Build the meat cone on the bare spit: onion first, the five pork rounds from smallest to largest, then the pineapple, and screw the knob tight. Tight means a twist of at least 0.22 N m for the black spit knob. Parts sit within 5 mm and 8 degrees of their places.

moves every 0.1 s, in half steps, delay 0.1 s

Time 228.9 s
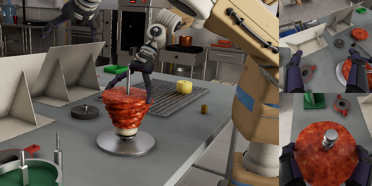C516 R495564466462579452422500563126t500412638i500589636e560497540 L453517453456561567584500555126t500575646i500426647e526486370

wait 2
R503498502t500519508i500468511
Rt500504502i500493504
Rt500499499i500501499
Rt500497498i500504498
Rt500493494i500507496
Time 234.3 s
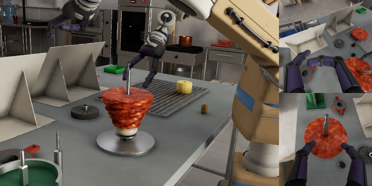C516 R503553477462579452422500563066t500469654i500552647e567489552 L453517453456561567584500555005t500471604i500449647e526486371

Rt500532485
Rt500529481
R502494504497502500500t500523480 L504502505
R496488509497508500500t500515481 L504508511501496498500
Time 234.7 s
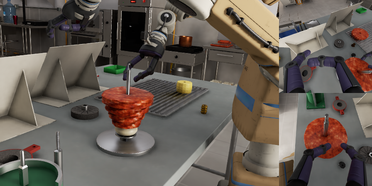C516 R503553477462579452422500563023t500512637i500551647e567489552 L453517453456561567584500555005t500471605i500449647e526486371

R482482521494516501500t500509483 L502522524502492497500
R465478534492526501500t500503485 L500538537502486497500
R451480546489534502500t500500497 L500552550504482495500
R441486555488540503500t500499497 L498560559505480494500
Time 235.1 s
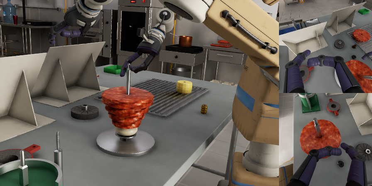C516 R499550481456577454430503571006t500528614i500551647e568489554 L452523458454561565580498560005t500471605i500449647e524488373

R436492562486544505500t500499497 L500564563505478494500
R435496566486546505500t500499497 L502566564506478495500
R442498564488542506500t500500496 L503560560506478495500
R447498560490538507500t500500495 L503554552506480495500
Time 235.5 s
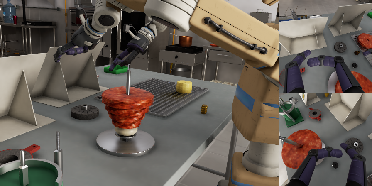C516 R484548495441572463456510589007t500527610i500551647e568492556 L451537471447561559570491571006t500472605i500449647e518494383

R459498552492532507500t500500495 L505544544505484496500
R475498534495522506500t500500495 L504528528504490498500
R490496517498512503500 L505512514
L504502505500498500500
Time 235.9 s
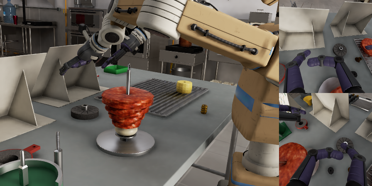C516 R474548506431567473477515596007t500528604i500551647e567495557 L451547480443561555560486579005t500471605i500449647e515498392

hold
Rt500501501
hold
Rt500501502
Rt500500502 L504496498
Rt500500502 L502496497
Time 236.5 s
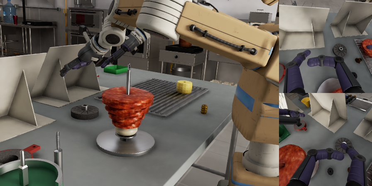C516 R473548506430567474479515597006t500529604i500551647e567495557 L451548481442561554560486579005t500471605i500449647e515499393

R502498497
hold
hold
hold
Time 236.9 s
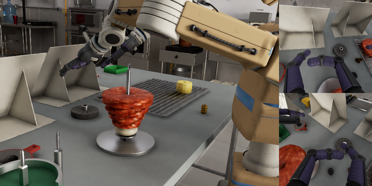C516 R473548506430567474479515597006t500529605i500551647e566495557 L451548481442561554559486579006t500472605i500449647e515499393

B500499499
B501491490
B501478475
B500464460
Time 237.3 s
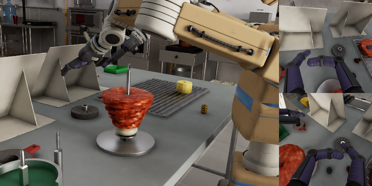C516 R474548510430567476481514597006t500529605i500551647e568495559 L451548486443561556561485578005t500471605i500449647e515499396

B499452448
B499445441
R506496499 B500445440
B500450444
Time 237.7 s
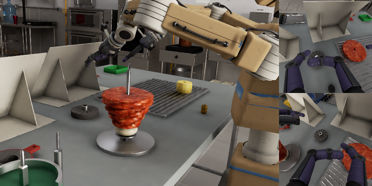C516 R492548554427567487496515599006t500529605i500551647e590495583 L466548533453561564573486567006t500472605i500449647e513498429

B500459454
B500473470
B500488486
hold
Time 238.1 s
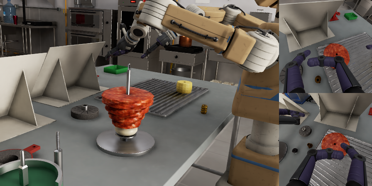C516 R510548582426567496508515598006t500529605i500551647e612495601 L481548564461561569580486558005t500471605i500449647e516498458

hold
hold
hold
hold
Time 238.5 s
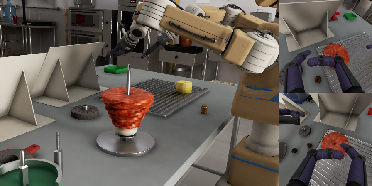C516 R509548581426567496508515599006t500529605i500551647e613495602 L480548563461561569580486558005t500471605i500449647e516499460

hold
hold
hold
hold
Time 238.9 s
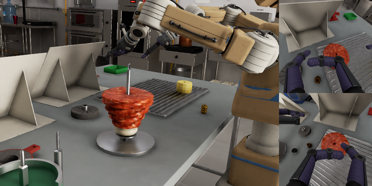C516 R509548581426567496508515599006t500529605i500551647e613495602 L480548563461561569580486558006t500472605i500449647e516499460

R501504506500502500500 L505504504
R498514516499506502500 L507514510500498500500
R492526534498510503500 L512528524501494498500
R486536549498514506500 L516540535502492497500
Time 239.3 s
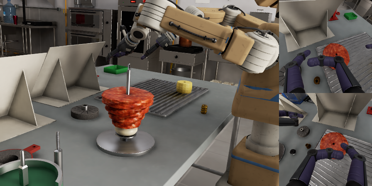C516 R508551583425566498511516598006t500529605i500551647e613496602 L481551565460561569579485559005t500471605i500449647e516499461

R484548558498518506500 L516554539502490497500
R484558558498520506500 L517566538504490498500
R487568548498520506500 L517574530504490498500
R491576536498520506500 L513576522504488498500
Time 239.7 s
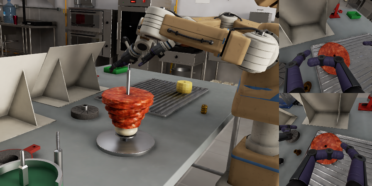C516 R504563596423564507524518596006t500529605i500551647e611505604 L483564573457561567575482564006t500472605i500449647e517507471

R496578525498520506500 L509570514504490498500
R498572516500518507500 L507562508501492498500
R500552507501514506500 L505546504501494498500
R502530504500508503500 L504526501503496500500
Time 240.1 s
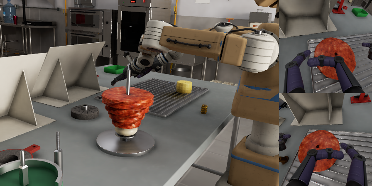C516 R502579602422561517536520591006t500529605i500551647e609517604 L485579577454561565570480569005t500471605i500449647e519517477

R503512502 L506510499
hold
hold
R502496497
hold
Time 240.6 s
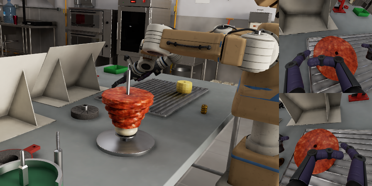C516 R502582602422560518537521590006t500529605i500551647e608520603 L485582577453560565569479569005t500471605i500449647e520520478

hold
hold
R502496497
hold
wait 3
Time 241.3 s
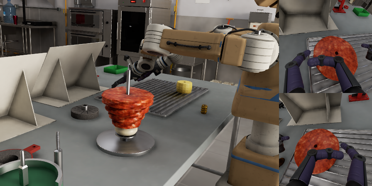C516 R502582602422560518537521590006t500529605i500551647e608520603 L485582577453560565569479569005t500471605i500449647e520520478

R503504500 L501504498
R503514500 L501514498
R504528498500502500500 L502526497
R506538499 L502536497
R503538500 L501538498500500500500
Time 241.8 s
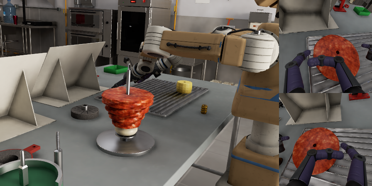C516 R502586602423560519538521590006t500529605i500551647e607522602 L485586577453560565569479569006t500472605i500449647e520522479

R502536497 L503536500
R500524493 L506524505
R498512489 L510512507
R496502489 L510502507
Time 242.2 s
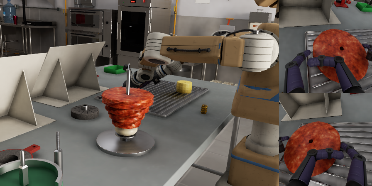C516 R502594602423561519538521590006t500529605i500551647e607527601 L485594578453560564569479570005t500471605i500449647e521527481

R497500490i500498500 L508498503
Ri500495500 L504498501
Ri500491501
Ri500488501
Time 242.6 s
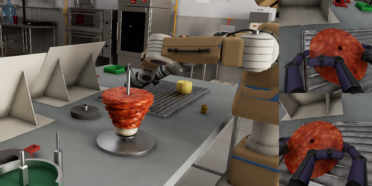C516 R501594601423560519539520590009t500529605i500555646e606528599 L486594579453560565569479570006t500472605i500449646e522528482

Ri500485501 Li500502500
Ri500484501 Li500502501
Ri500483501 Li500504501
Ri500484500 Li500506501
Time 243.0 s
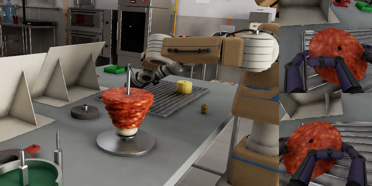C516 R501594601423560520539520590005t500529605i500550647e606528599 L486594579453560564569479570008t500471605i500447647e522528482

Ri500486500 Li500518500
Ri500488500 Li500526500
Ri500491499
Ri500493499
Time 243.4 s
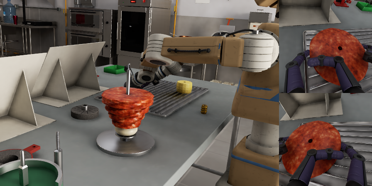C516 R501595601423560520539520590004t500529605i500549647e606528599 L486595578452560564568480570004t500471605i500451647e522528482

Ri500494499
Ri500493500
Ri500492501
Ri500490502
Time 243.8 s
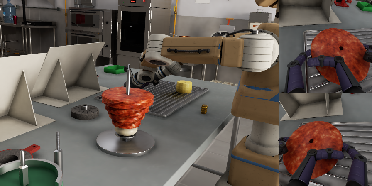C516 R501594601423560520539520590008t500529605i500553646e606528599 L486595578452560564568480570000t500472605i500455648e522528482

Ri500487502
Ri500485502
Ri500482502
Ri500481501
Ri500480500
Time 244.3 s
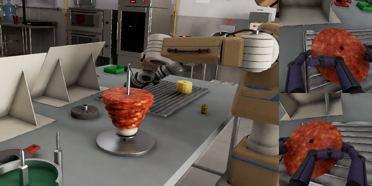C516 R501594601423560520539520590007t500529605i500552647e606528599 L486595578452560564568480570000t500471605i500455648e522528482

Ri500478499
Ri500472498
hold
hold
hold
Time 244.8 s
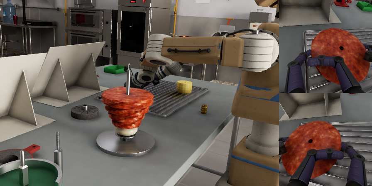C516 R501595602423561521539520590004t500529605i500549647e606528599 L486595578452560564568480570000t500471605i500455648e522528482

hold
hold
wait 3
R495496484 L510494507
R493496480 L512494511
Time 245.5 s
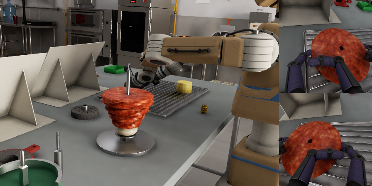C516 R501595602423561521540520590003t500529605i500548647e606528599 L486595578452560564568480570000t500471605i500455648e522528482

R492496477 L515494514
R492494477 L516494515
R494490478 L514492511
R496486479 L513486510
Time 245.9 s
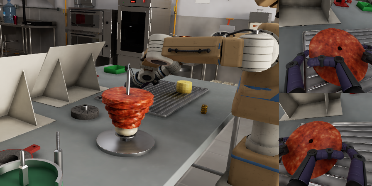C516 R501594601423561521540519590006t500529605i500551647e605528598 L486594579452561563568480571007t500472605i500448647e523528483

R494474481 L511474508
R495460484 L514460508
R498446483 L514448508
R500438483498498503500 L514440508
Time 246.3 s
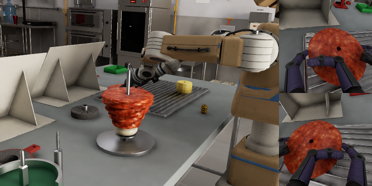C516 R500590600423561521540520590006t500529605i500551647e605526599 L486590579452561563568480571009t500471605i500446647e522525482

R500426487 L513426510501504498500
R500418487 L511418508501506498500
R499410484499498502500 L512410507
R499408484499500502500 L512408507
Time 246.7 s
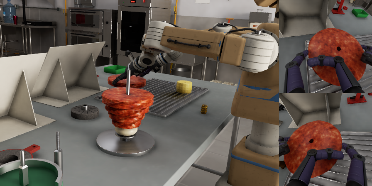C516 R501576600423560521540521589006t500529605i500551647e607517601 L486576580453561564569480570009t500472605i500446647e521517481

R501406488 L514406508503506500500
R502404487499500502500 L513406510502508501500
R502404487 L513406510
R502408487500500500500 L514406508501506498500
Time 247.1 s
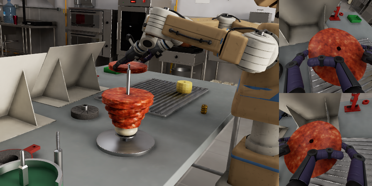C516 R502557600423560522542521588006t500529605i500551647e608506601 L486557580454561565570480568009t500471605i500446647e522507479

R504406488500502500500 L514406508501506498500
R505406486 L514406508502506501500
R508410489499500502500 L518410509502506501500
R512412491499500502500 L523412510503506500500
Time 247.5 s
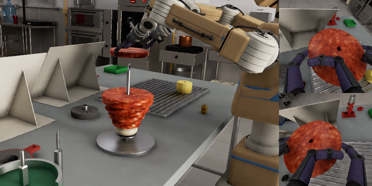C516 R503539601424561524544520587005t500529605i500550647e609496598 L487539580456561566572480567009t500472605i500446647e525497479

R518424493499500502500 L528424509
R522434491499500502500 L532434511502506501500
R523448492 L533448512
R522458494502500501500 L534456511500506500500
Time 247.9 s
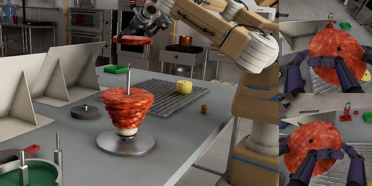C516 R508525602425561526546521586004t500529605i500549648e613488596 L491525581457560567573480565008t500471605i500446647e530489480

R522468494 L534468511
R520478493499498502500 L531478508
R516484492499498502500 L528486509
R509490492 L522492507
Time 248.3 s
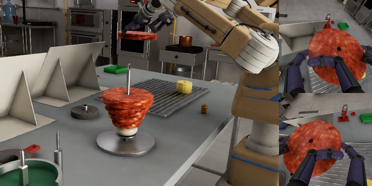C516 R512521603425561527547521586004t500529605i500549648e616485598 L495520583458561567574480564008t500471605i500447647e533486482

R503492490 L516494505
R500494487
hold
R500492487
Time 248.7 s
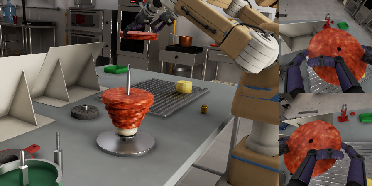C516 R513521603425561527547521586004t500529605i500549648e618484599 L497520583458561567574480564008t500472605i500447647e533485482

B500500501
B496503507
B489510520
B482516534
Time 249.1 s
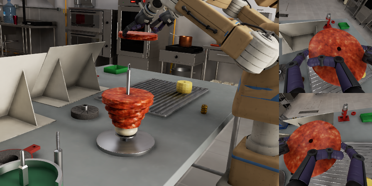C516 R512521601425561525546521586004t500529605i500549648e617484598 L496521580457561566573480566008t500471605i500447648e534485481

B475522546
B468527557
B464530565
B462532570
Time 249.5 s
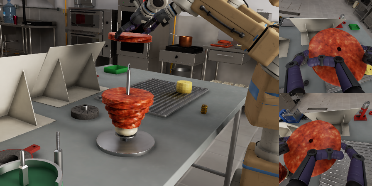C516 R502520565422561514532520592004t500529605i500549648e607484582 L488520543447561559562480576008t500472605i500447648e540485453

B459533573
B461532570
B462532568
B465529563
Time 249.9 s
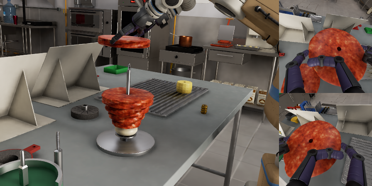C516 R497520509421561495509521597004t500529605i500549648e594484547 L489520484435561545542480588008t500471605i500447648e563485406

B472524552
B479519539
B485513527
B493506512
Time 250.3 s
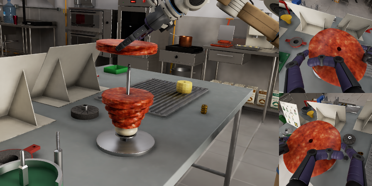C516 R500520479422561485497520598004t500529605i500549648e591484530 L495520453430561537531480593008t500471605i500447648e578485387

hold
hold
hold
hold
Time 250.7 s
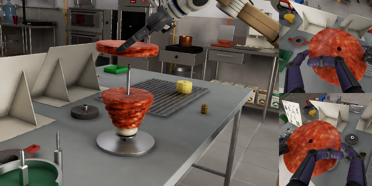C516 R499521479422561484497521598003t500529605i500549648e591484529 L495521453430561536530480593008t500471605i500447648e579485386

hold
hold
hold
hold
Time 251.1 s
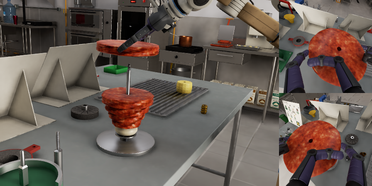C516 R500520479422561484496521598004t500529605i500549648e591484529 L496520453429561536530480593008t500471605i500447648e579485385

hold
hold
R506496489 L510496510
R506500492 L510500513
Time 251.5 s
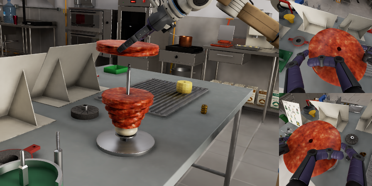C516 R500521479422561484496521598003t500529605i500549648e591484529 L495520453429561536530480593008t500472605i500447648e579485385

R508506496 L512506517
R508510499 L513510520
R508508496 L511510518502504501500
R508502493 L509504514
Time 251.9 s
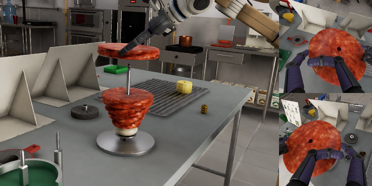C516 R501524480422561484496521598004t500529605i500549648e591486531 L496523455429561536530480593008t500471605i500447648e578486386

L509498512
hold
hold
hold
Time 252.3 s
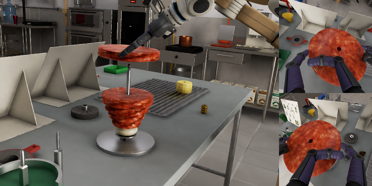C516 R501525481422561484497521598003t500529605i500549648e591486532 L497524455429561536531480593008t500472605i500447648e578487385

R504496488 L508496509
R505500486 L510500510
R507504488 L510504510
R507510488 L508510509
